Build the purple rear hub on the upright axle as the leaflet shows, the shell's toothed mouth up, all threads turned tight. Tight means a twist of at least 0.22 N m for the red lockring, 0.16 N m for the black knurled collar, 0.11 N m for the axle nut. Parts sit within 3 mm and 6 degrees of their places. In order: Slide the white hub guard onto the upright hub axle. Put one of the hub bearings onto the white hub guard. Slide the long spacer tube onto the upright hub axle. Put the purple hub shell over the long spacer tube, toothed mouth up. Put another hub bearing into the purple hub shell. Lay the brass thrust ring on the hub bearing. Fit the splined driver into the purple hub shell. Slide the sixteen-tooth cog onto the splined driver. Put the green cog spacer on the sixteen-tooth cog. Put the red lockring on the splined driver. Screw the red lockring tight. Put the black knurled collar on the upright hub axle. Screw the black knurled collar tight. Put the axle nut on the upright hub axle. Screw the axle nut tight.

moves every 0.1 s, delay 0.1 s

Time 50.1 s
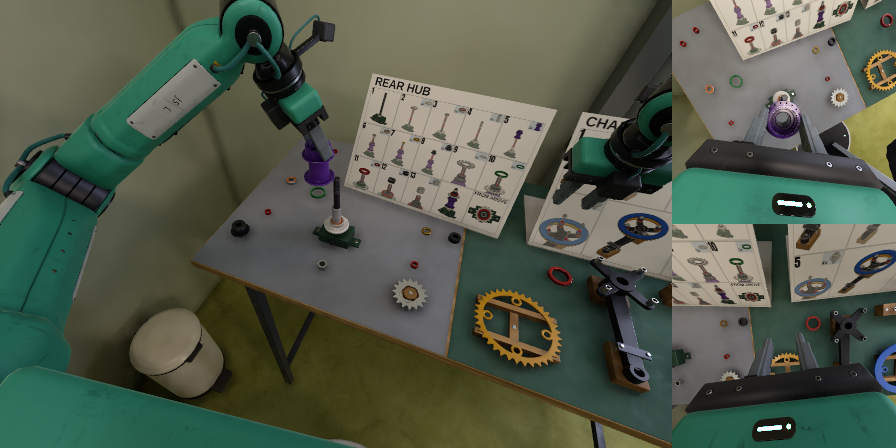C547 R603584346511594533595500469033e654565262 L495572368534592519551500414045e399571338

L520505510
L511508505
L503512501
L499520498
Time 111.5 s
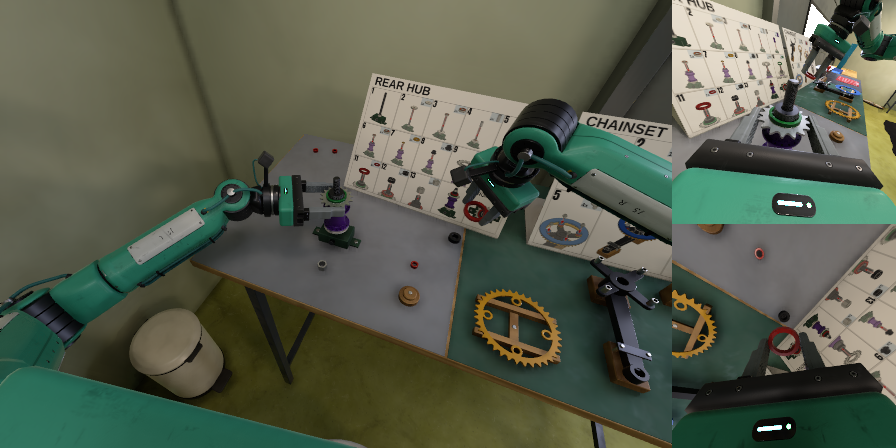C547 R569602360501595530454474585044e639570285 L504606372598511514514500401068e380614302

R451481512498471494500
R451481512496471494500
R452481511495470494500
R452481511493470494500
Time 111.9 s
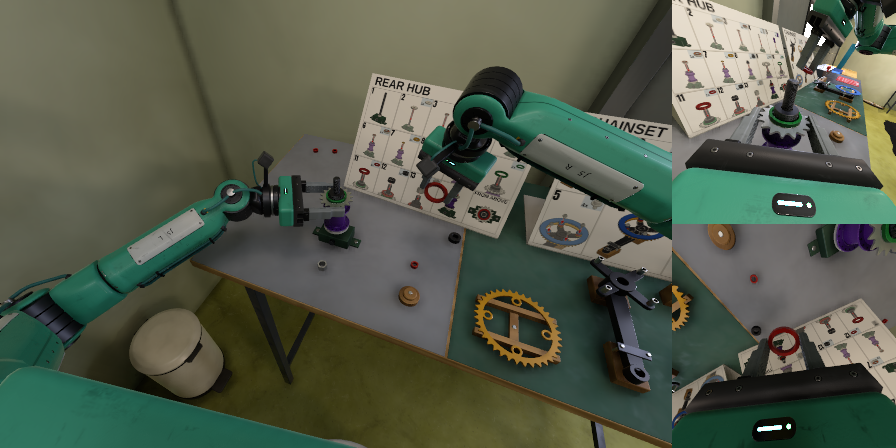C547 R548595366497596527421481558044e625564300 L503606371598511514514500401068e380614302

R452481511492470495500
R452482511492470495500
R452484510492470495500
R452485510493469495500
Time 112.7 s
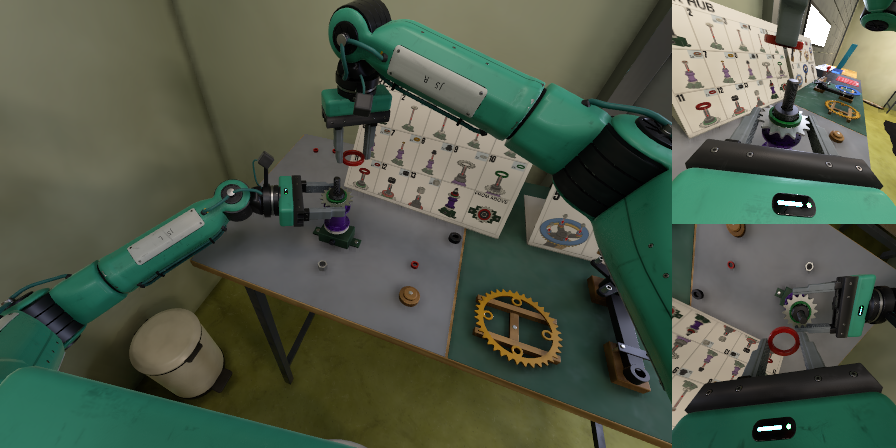C547 R507582376499600502404500473044e579549320 L504606371598510514514500401068e381614302

R480512505500487500500
R494510502501494501500 L500500499
hold
hold
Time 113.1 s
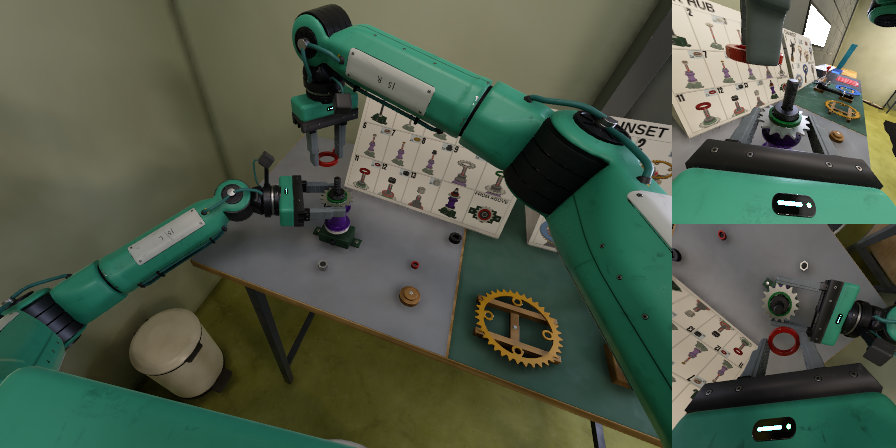C547 R496586379500600500412500452044e568550321 L504606371598510514514500401068e381614302

R500499499500500500500
R500499499
hold
hold
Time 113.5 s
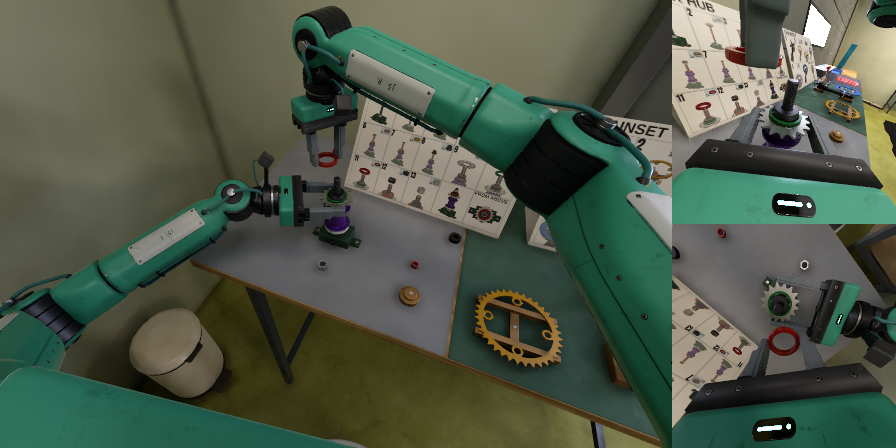C547 R496586379500600500413500452044e568550321 L504606371598510514514500401068e381614302

hold
R502499498
hold
hold
hold
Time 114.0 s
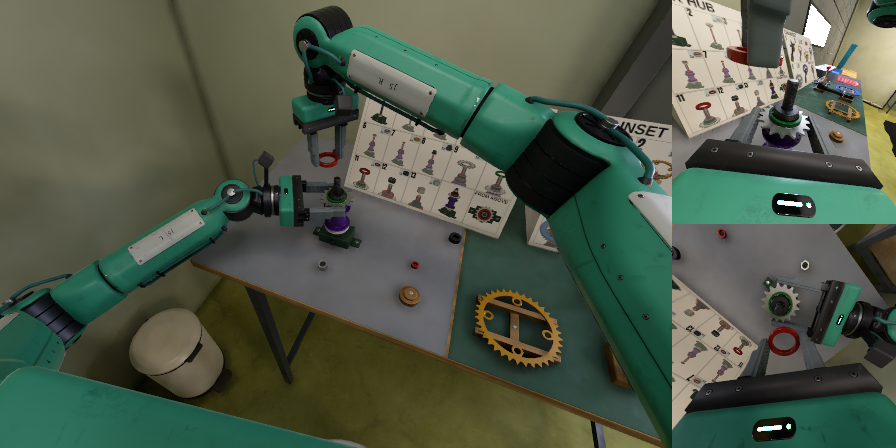C547 R497586379500600501412500452044e568550321 L504606371598510514514500401068e381614302

R507501486499500500500
R513506476e525502498
R515515476e528502497
R510523482e519508498
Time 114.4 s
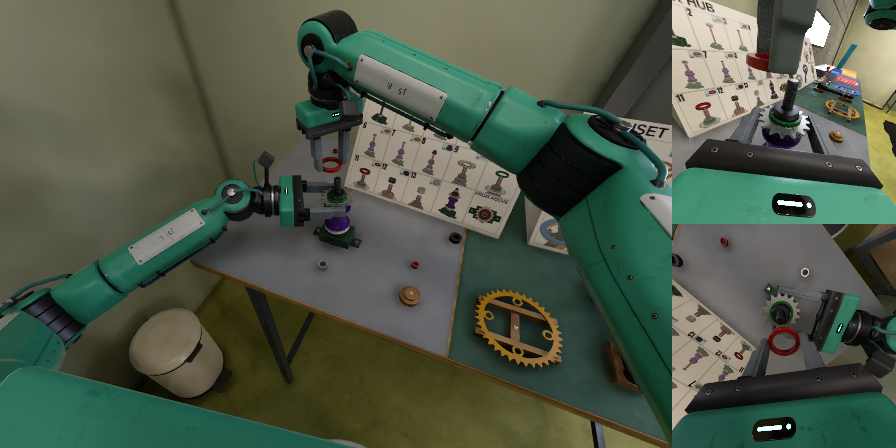C547 R499587374500600500412500452044e574550321 L504606371598510514514500401068e381614302

R505525489
R502521495
R500511498
hold
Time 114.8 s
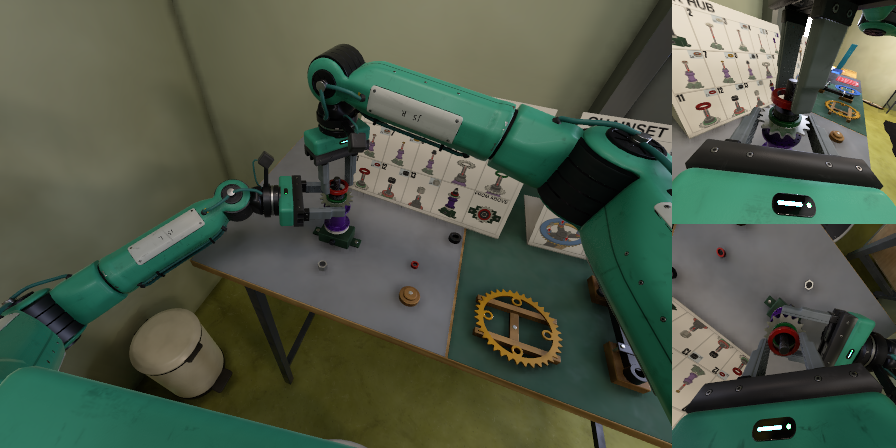C547 R502597370500600500412500452044e580554320 L504606371598510514514500401068e381614302

R501499499
hold
R501499499500503500500
R501500499500519500500
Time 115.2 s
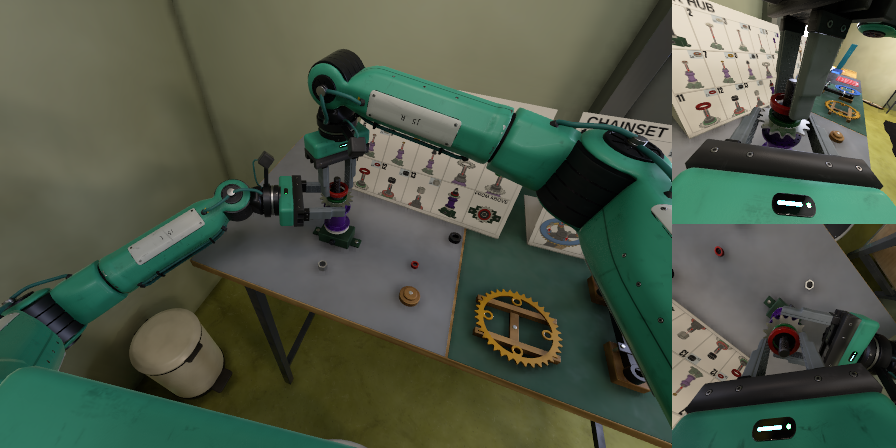C547 R502598370500600500412500452044e580555320 L504606371598510514514500401068e381614302

R501501498500537499500
R501502498500546499500
R500501498501547500500
R501501499501547500500
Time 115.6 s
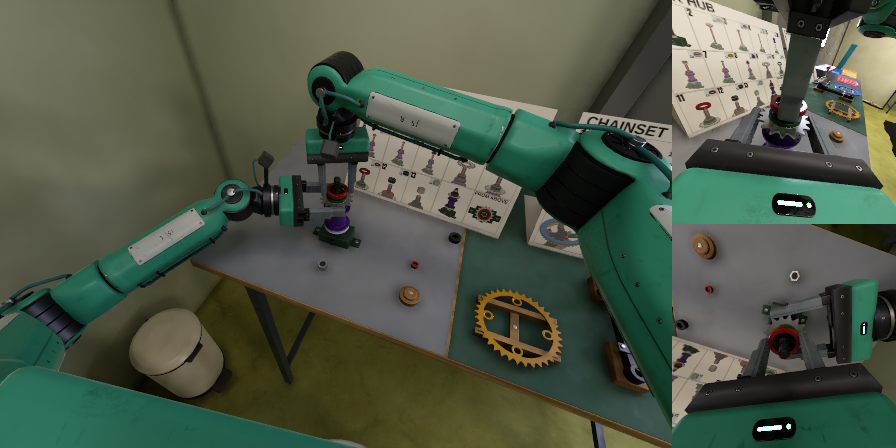C547 R502599370500600499400500503044e580555320 L504606371598510514514500401068e381614302

R501502499501547500500
R501502498500548499500
R501502498500548499500
R501502498500548500500
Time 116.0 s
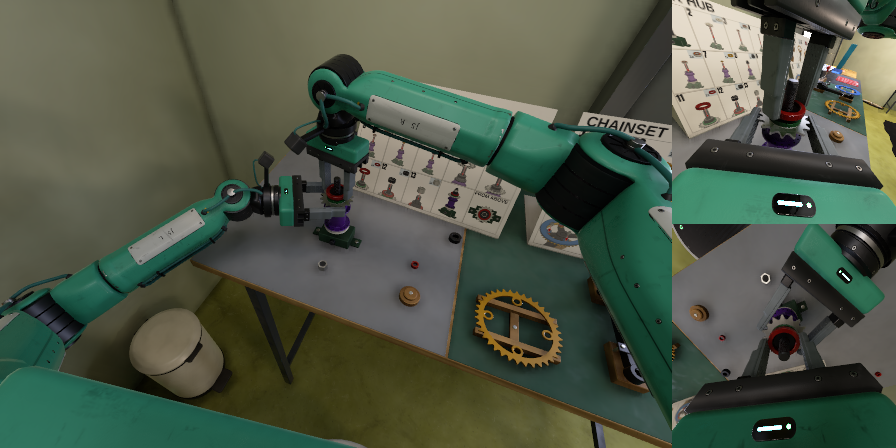C547 R502600370500600500426500567044e580555320 L504606371598510514514500401068e381614302

R501501498500547500500
R501502498500547499500
R501502497500547499500
R501501497500548499500
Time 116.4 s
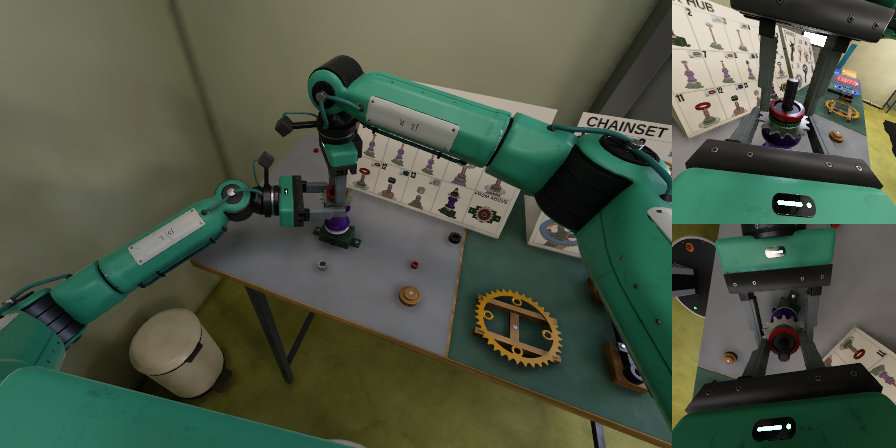C547 R501600370500600500486500599044e580556320 L504606371598510514514500401068e381614302

R501501497500548499500
R501501497500547499500
R501501497501547499500
R501500497501547499500
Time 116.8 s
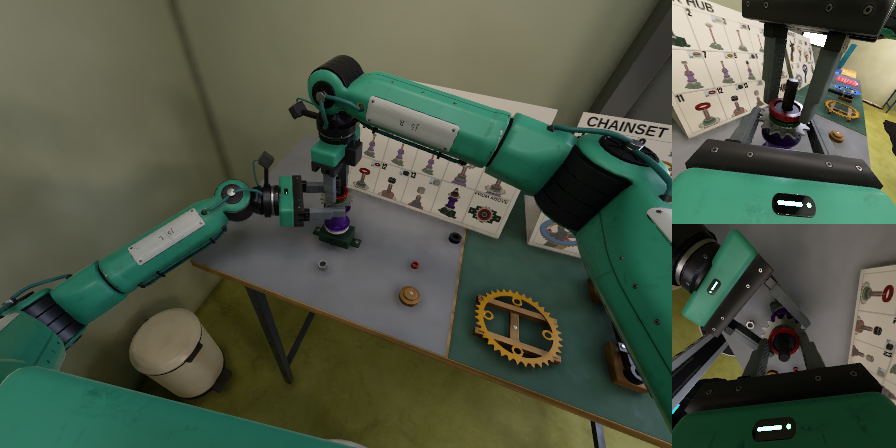C547 R501600370500600500553500585044e580556320 L504606371598510514514500401068e381614302

R501500497500548499500
R501500497500548499500
R501500497500547499500
R501501497500547499500
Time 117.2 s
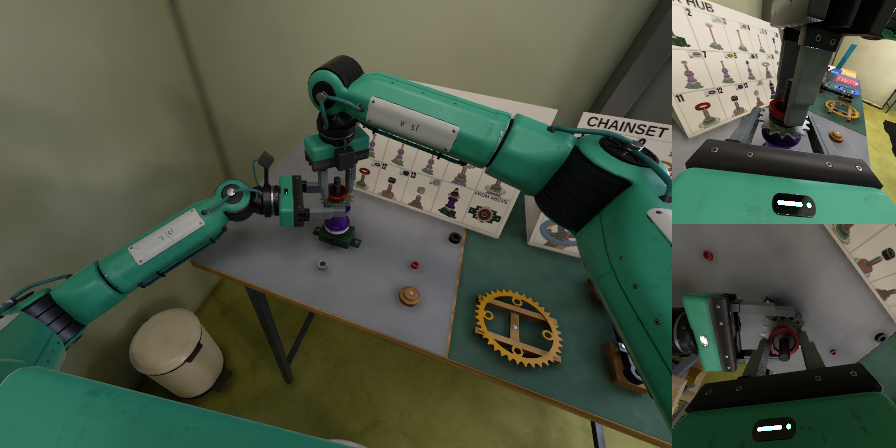C547 R501600370500600500595500530044e580556320 L504606371598510514514500401068e381614302

R500501497500547499500
R500501497500548499500
R500501498500548499500
R500501498499547499500
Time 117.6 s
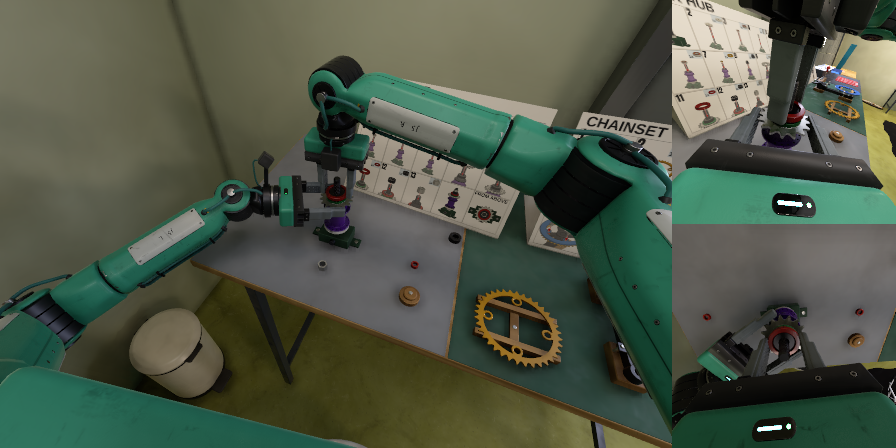C547 R501600370500600501592501461044e580557320 L504606371598510514514500401068e381614302

R500501498499547499500
R500501498500547499500
R501501498500547499500
R501501498500548499500
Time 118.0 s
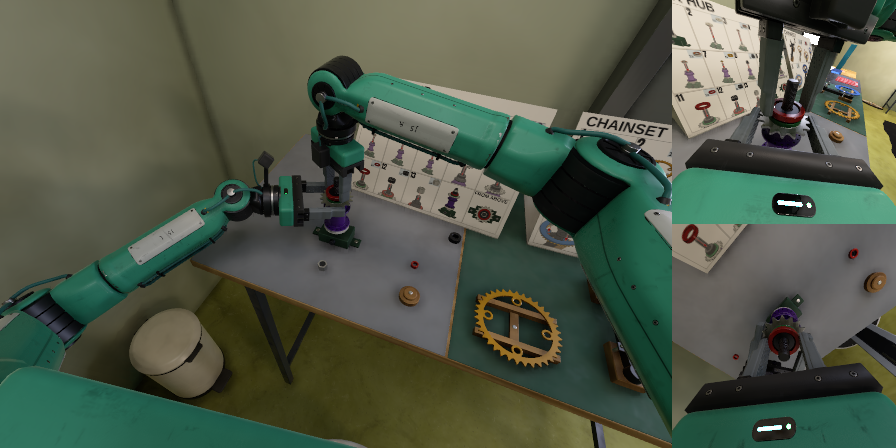C547 R501600370500600501546501411044e580557320 L504606371598510514514500401068e381614302

R501501498499543500500
R500501498499526500500
R500501498499509500500
hold
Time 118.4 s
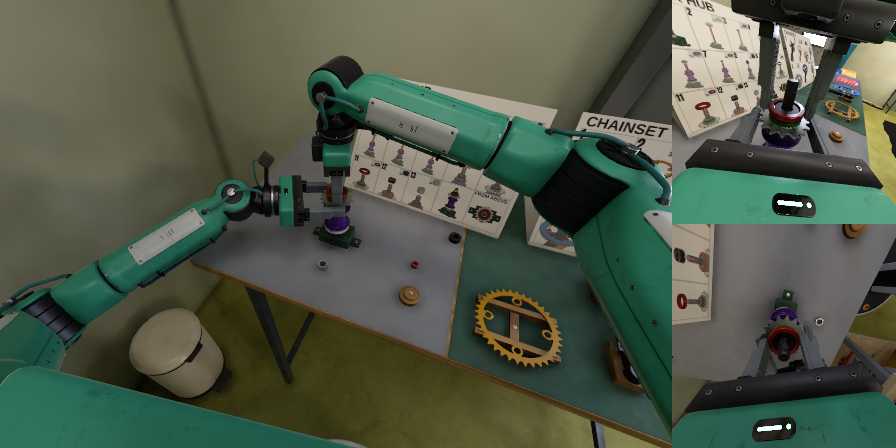C547 R501600370500600500498500400044e580557320 L504606371598510514514500401068e381614302

hold
R501500498499476500511
R501500498499451500500
R501499498499441501500
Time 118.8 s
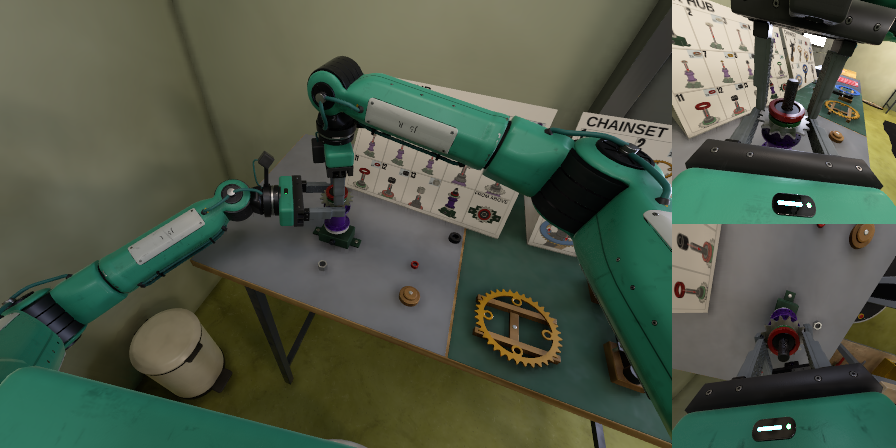C547 R502600370501600500520500402055e579557320 L504606371598510514514500401068e381614302

R500498499499440501500
R501499499500440501500
R500499499500441501500
R501499499500441501500
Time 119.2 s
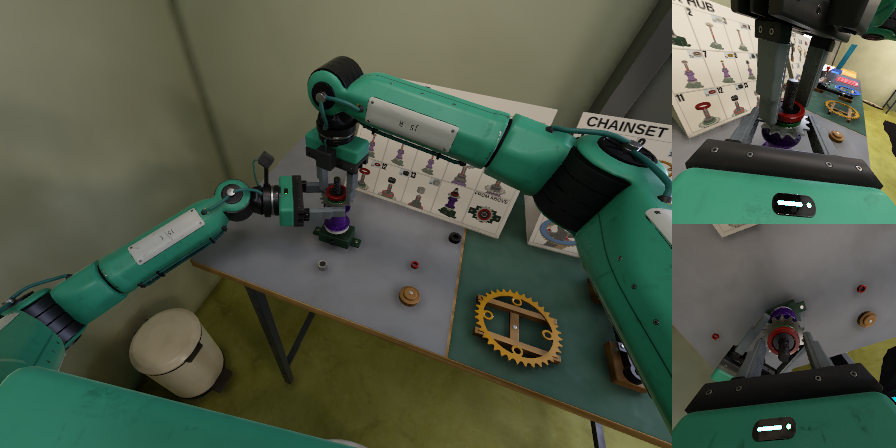C547 R502600370500600500588500453055e580556320 L504606371598510514514500401068e381614302

R501499499500441501500
R501499498499440501500
R500499498499440501500
R500499499500441501500
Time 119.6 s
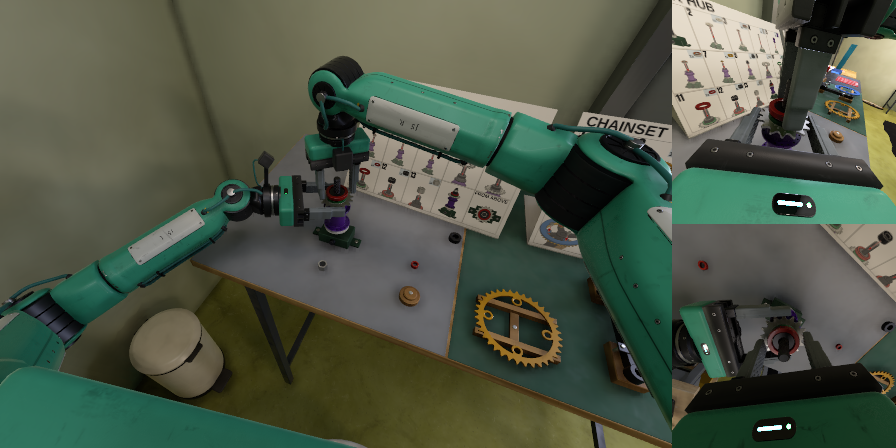C547 R501600370500600499592500538055e580556320 L504606371598510514514500401068e381614302

R501499499500441501500
R501499499500441501500
R501499499500441501500
R501499499500441501500
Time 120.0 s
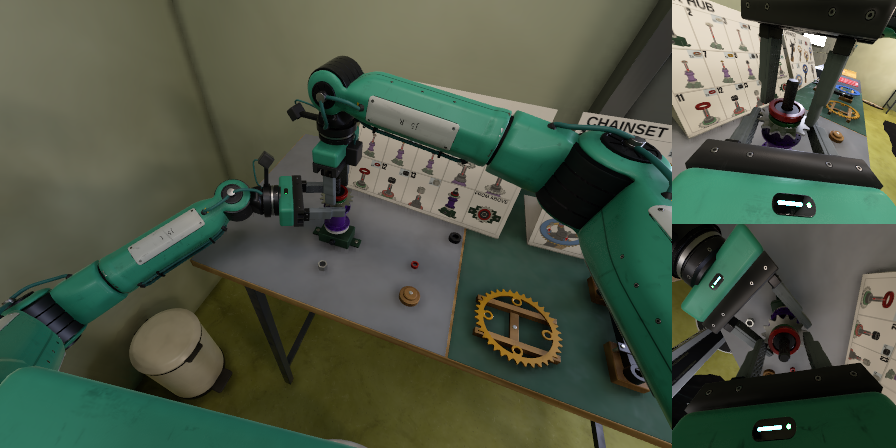C547 R501600370500600499531501595055e580555320 L504606371598510514514500401068e381614302

R501499499499441501500
R501500499499441501500
R500500499500441501500
R500499498500441501500
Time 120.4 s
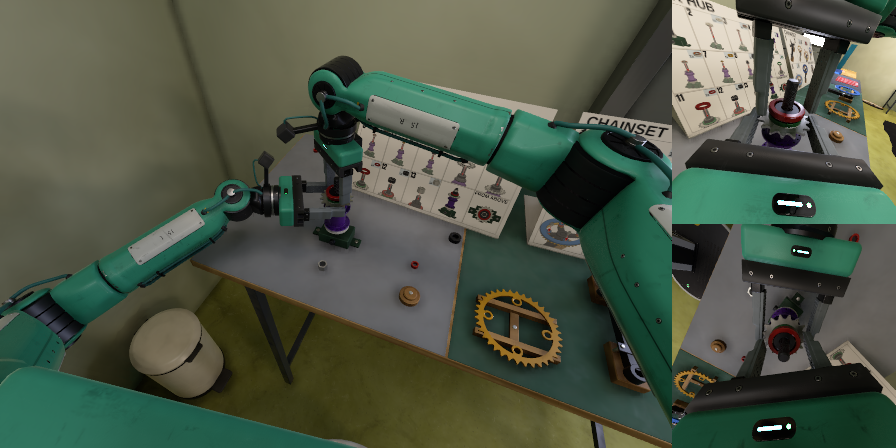C547 R502600370500600499447501585055e580555320 L504606371598510514514500401068e381614302

R501499498500441501500
R501499499500440501500
R501499499500441501500
R501499499500441500500
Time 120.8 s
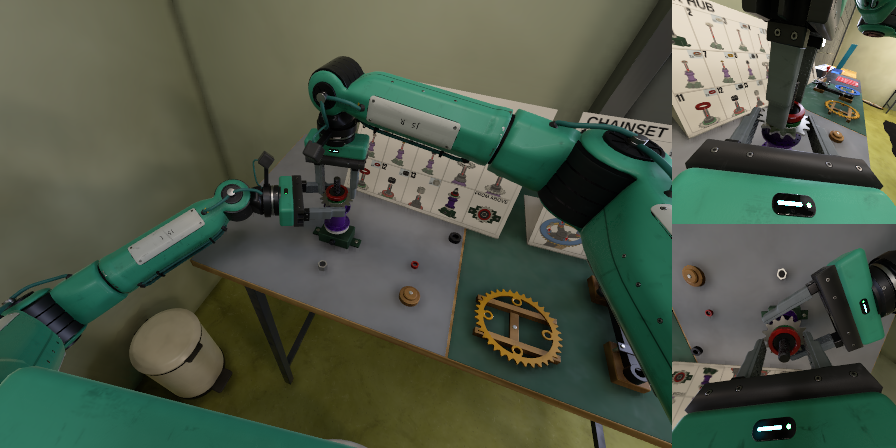C547 R501600370500600500401500514055e580554320 L504606371598510514514500401068e381614302

R501499499500448500460
R500499499500489500460
R501499498500533500460
R501499498500555499490e499506500
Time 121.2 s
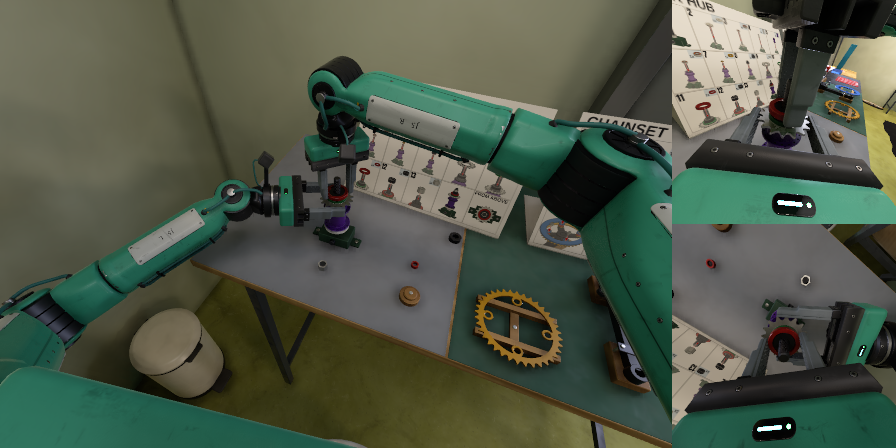C547 R501600370500600500404500474045e580554320 L504606371598510514514500401068e381614302

R501499498500559499490
R501499499500560499490
R501499498501560499500
R501499498501559499500
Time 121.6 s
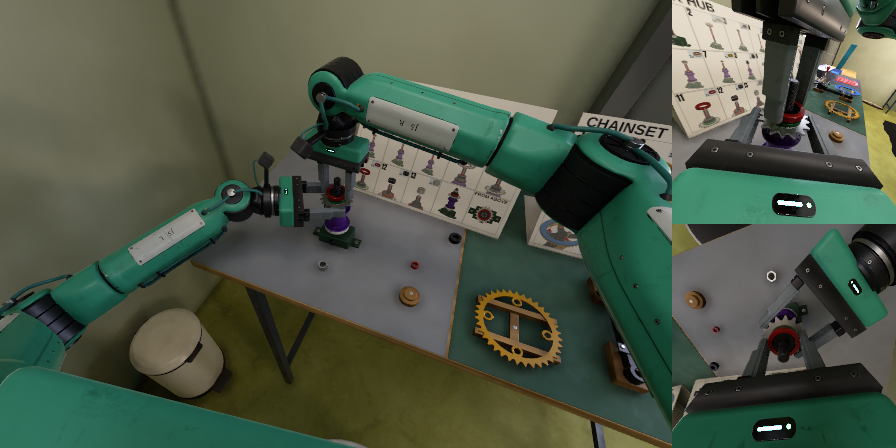C547 R501601370500600499418500557044e580556320 L504606371598510514514500401068e381614302

R501499498500559499500
R501499498500559499500
R501499498500559499500
R502499498500560499500
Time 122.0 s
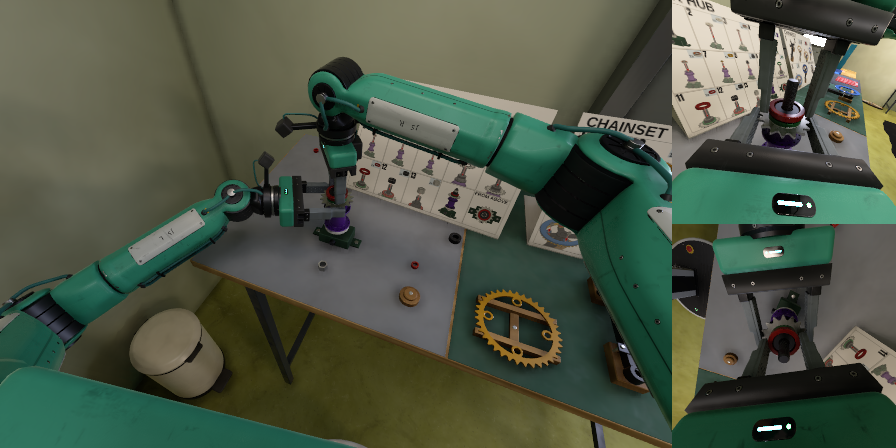C547 R501601370500600500490500599044e580556320 L504606371598510514514500401068e381614302

R502499498500560499500
R502499498500560499500
R501499498500559499500
R501499498500559499500
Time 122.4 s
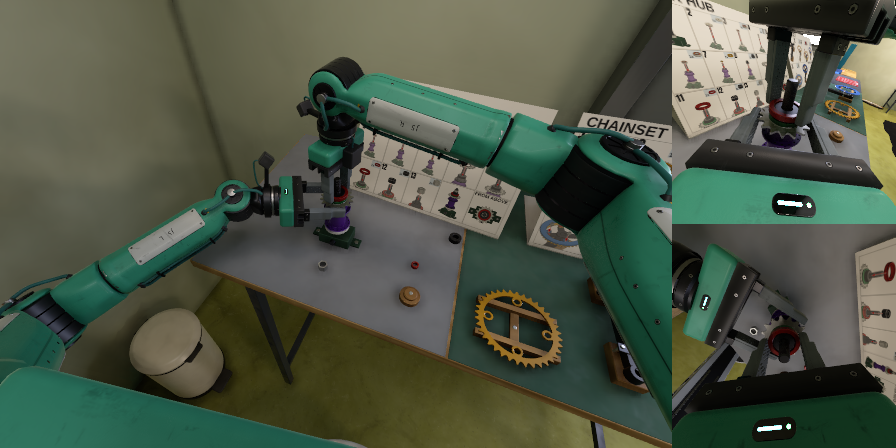C547 R501601370500600500570501571044e580556320 L504606371598510514514500401068e381614302

R501499498500559499500
R501499498500559499500
R501499498500559498500
R501499498500559498500
